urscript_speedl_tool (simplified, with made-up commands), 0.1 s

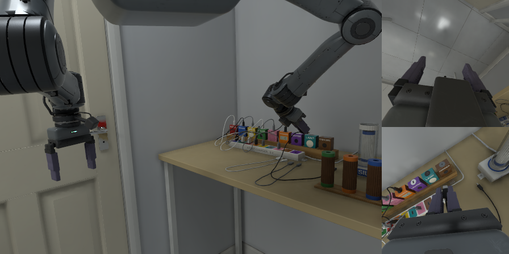R 437 230 1080, 66 68 32, 34 12 -93, 15. L -330 232 718, 0 100 0, 61 0 80, 94. Base. Camera 375, -1 18 98, 100 6 0

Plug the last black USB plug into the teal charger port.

right: speedl(in_tool([-0.026, -0.160, -0.026, -0.37, -0.40, 0.98]), a=5)
right: rq_move(255)
left: speedl(in_tool([0.000, 0.000, 0.000, 0.00, 0.00, 0.00]), a=5)
left: rq_move(0)
set_base([0.000, 0.000, 0.00])
